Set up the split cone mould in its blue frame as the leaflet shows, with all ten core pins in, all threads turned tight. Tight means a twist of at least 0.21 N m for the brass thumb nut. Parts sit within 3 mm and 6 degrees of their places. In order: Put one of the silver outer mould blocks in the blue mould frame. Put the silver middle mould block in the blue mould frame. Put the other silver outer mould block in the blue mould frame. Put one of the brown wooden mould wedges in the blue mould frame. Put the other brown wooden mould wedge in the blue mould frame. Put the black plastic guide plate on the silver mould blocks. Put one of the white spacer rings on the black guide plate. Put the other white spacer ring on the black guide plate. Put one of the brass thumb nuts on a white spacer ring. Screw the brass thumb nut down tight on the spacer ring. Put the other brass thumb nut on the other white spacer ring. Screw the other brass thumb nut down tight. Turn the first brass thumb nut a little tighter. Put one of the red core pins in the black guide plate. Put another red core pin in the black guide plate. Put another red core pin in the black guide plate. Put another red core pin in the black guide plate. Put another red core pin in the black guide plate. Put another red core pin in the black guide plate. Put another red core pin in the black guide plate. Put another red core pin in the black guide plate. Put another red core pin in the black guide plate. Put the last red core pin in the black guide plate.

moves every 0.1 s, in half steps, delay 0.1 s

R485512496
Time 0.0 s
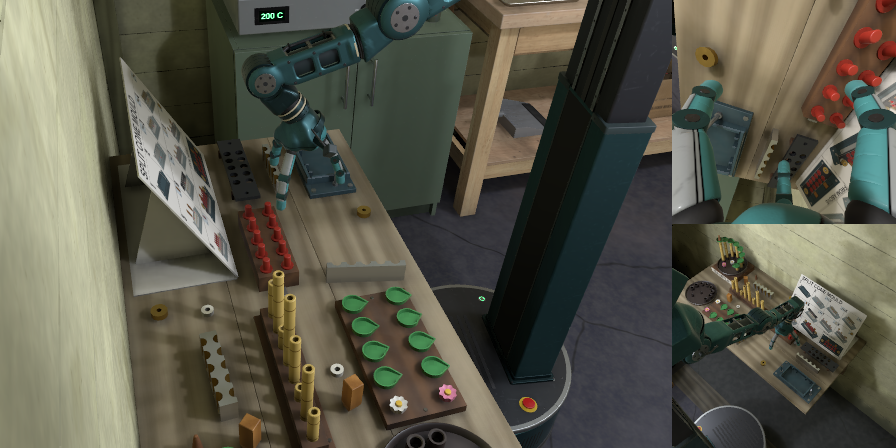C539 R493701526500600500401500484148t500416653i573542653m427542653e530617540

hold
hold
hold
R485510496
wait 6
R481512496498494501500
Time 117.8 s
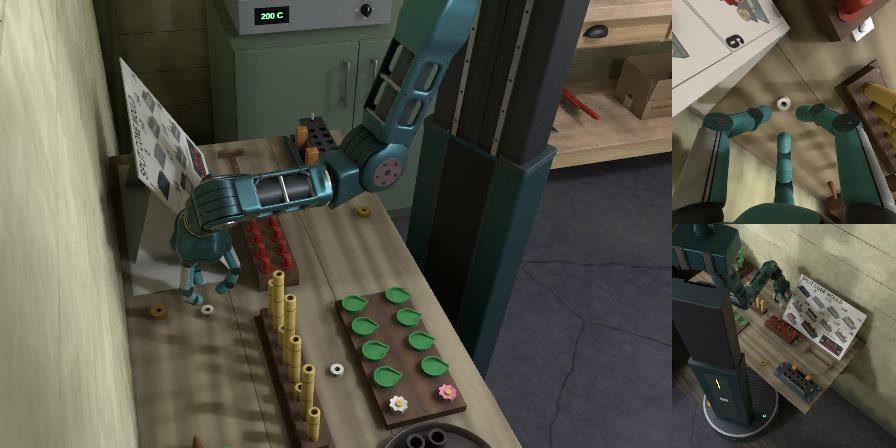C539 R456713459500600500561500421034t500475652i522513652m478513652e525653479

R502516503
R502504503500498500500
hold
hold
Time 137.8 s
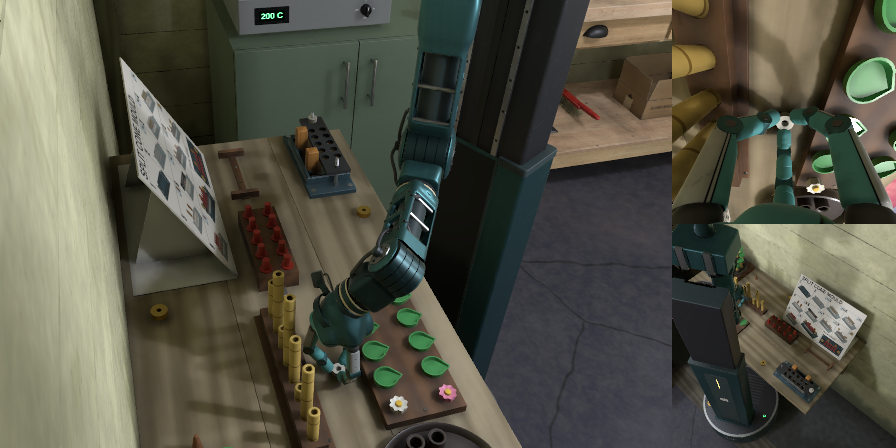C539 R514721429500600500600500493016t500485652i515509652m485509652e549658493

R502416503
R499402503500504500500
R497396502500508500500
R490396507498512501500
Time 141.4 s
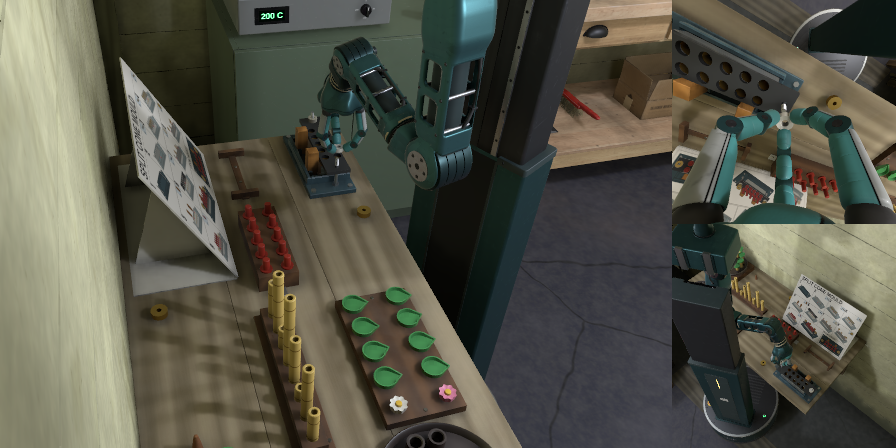C539 R513700556501600500524500403016t500485652i515509652m485509652e553657486

R501508502m508494496
Rm508494496
Rm508494496
R503502501502500499500m508494496
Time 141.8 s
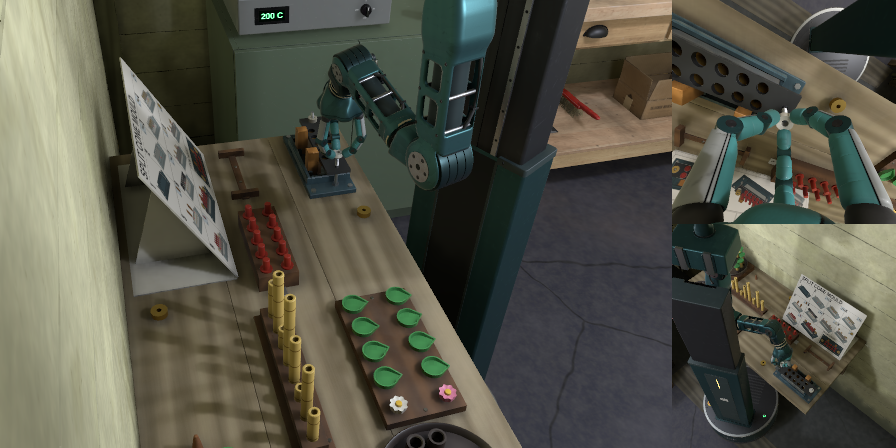C539 R512702556501600500524500403016t500485652i515509652m485509652e554657486

R503506501505500497500m508494496
R501510502508500497500m508493496
R501512502506500498500m508493496
R504512502i492496496m508493496
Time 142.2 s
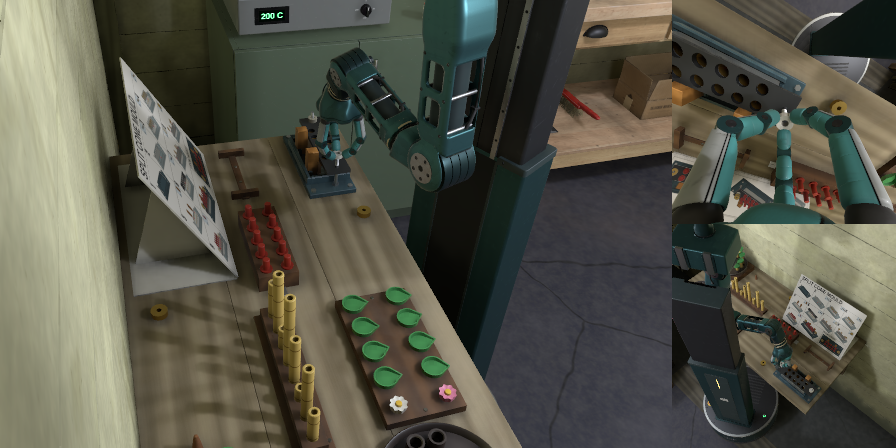C539 R512703556503600504524504403016t500485652i515509652m485509652e555657485

R504516502m508493496
R503522501m508493496
R501524502m508493496
R502522503m508493495
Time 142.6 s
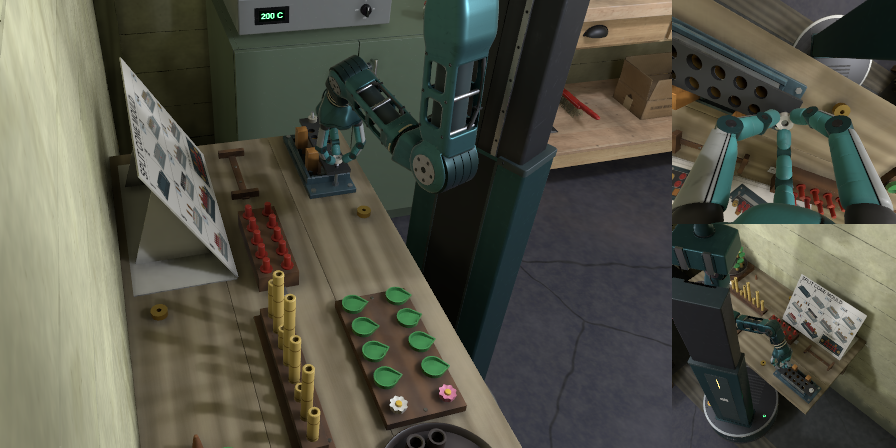C539 R512707556503600505524504403016t500485652i515509652m485509652e555657484

R502518503m508493495
R504512502m508493495
Rm508493496
Rm508493496
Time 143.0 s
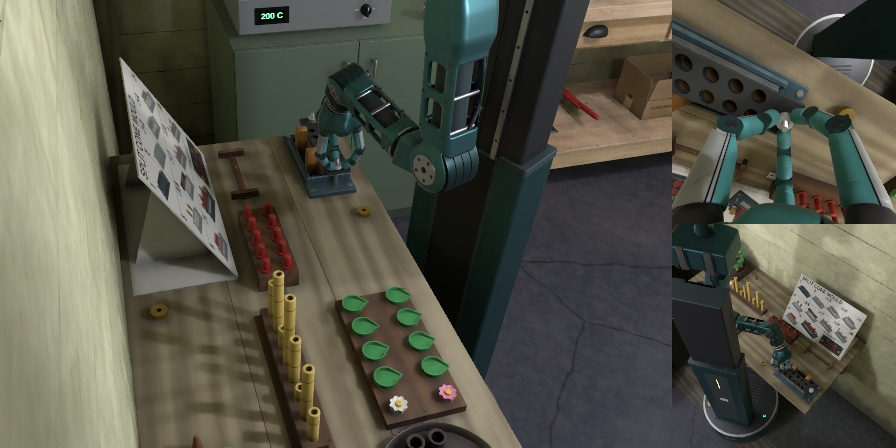C539 R513709556503600505524504403016t500485652i515509652m485509651e555657484

R501504502m508493496
Rm508493496
Rt500505498i494497497m506495497
Rt500502499i498499499m502498499
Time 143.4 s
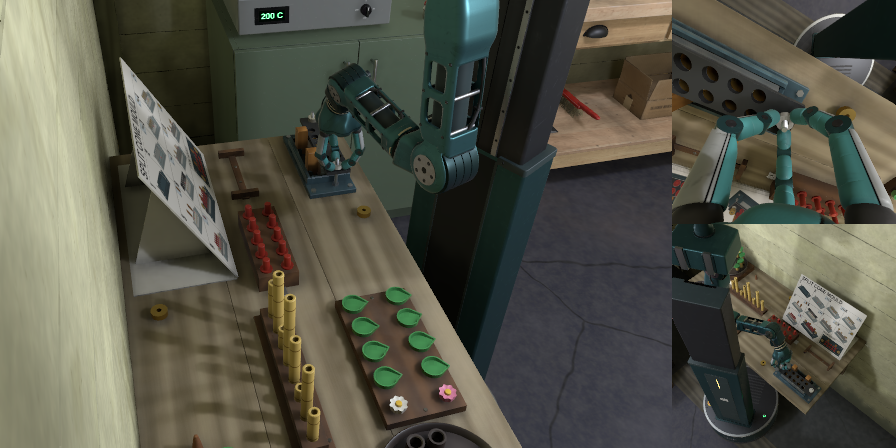C539 R512709556503600505524504403016t500485652i515509652m485509652e555657484

Rt500499500i501500500m499500500
Rt500499500m499501500
Rt500498500i501501500m498501500
Rt500498500i502501500m497502501
